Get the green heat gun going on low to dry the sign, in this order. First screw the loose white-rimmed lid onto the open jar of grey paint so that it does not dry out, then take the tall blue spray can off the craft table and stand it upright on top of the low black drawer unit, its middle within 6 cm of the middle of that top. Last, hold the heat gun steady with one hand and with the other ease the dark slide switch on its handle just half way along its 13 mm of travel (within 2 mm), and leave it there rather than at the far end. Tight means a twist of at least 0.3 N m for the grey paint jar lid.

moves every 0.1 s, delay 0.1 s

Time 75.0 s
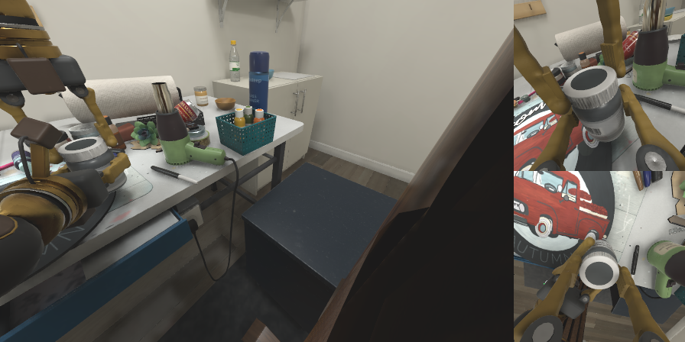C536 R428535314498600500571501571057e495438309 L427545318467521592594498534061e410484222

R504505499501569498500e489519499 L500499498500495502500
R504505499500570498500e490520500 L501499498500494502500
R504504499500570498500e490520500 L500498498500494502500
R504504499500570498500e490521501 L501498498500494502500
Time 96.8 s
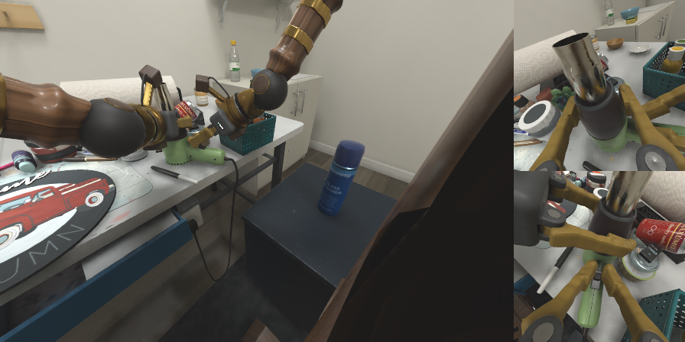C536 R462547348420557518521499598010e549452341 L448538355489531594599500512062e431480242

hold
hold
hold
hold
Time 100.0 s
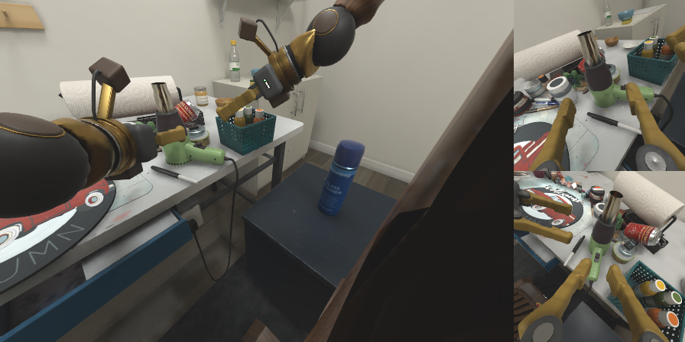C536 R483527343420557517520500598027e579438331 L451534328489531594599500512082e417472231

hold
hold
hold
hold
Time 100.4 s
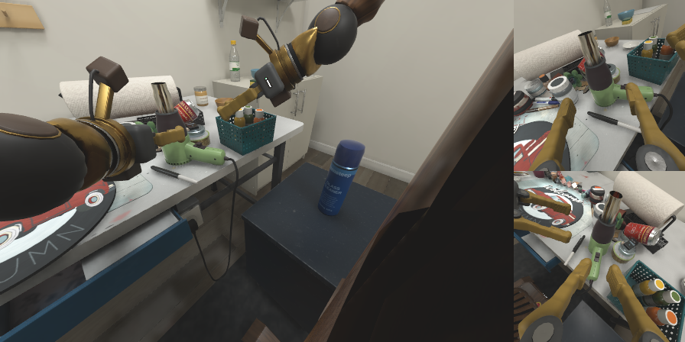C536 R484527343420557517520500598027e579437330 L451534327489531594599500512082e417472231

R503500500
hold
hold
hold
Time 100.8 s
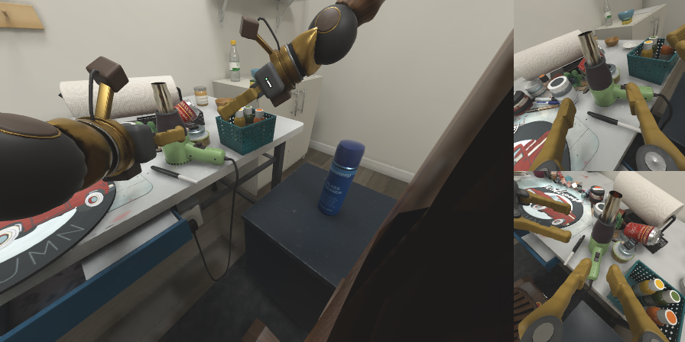C536 R484527344420557517520500598027e580438330 L451534328489531594599500512082e417472231

hold
R503499499
hold
hold
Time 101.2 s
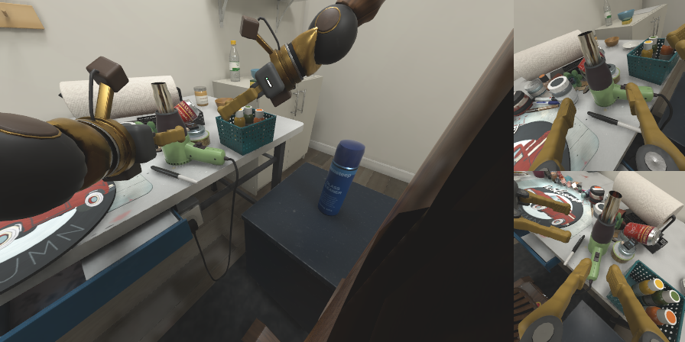C536 R484527344420557517520500598027e580438330 L451534328489531594599500512082e417472231

hold
hold
hold
hold
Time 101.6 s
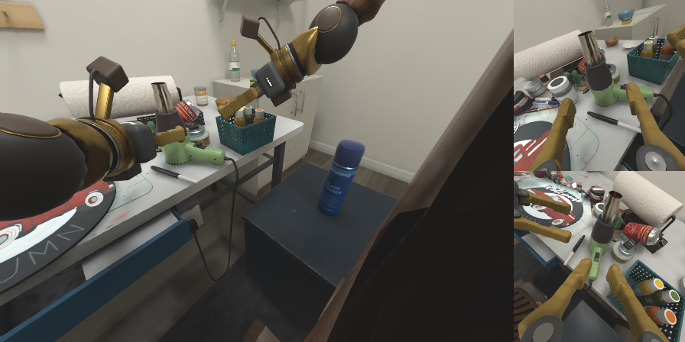C536 R484527344420557517520500598027e580438330 L451534328489531594599500512082e417472231

hold
hold
hold
hold
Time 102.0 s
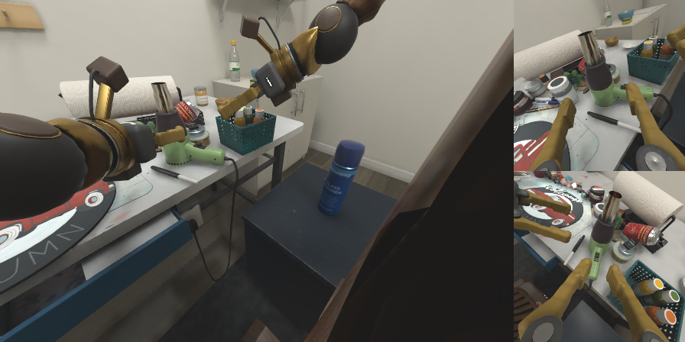C536 R484527344420557517520500598027e580438330 L451534328489531594599500512082e417472231

done
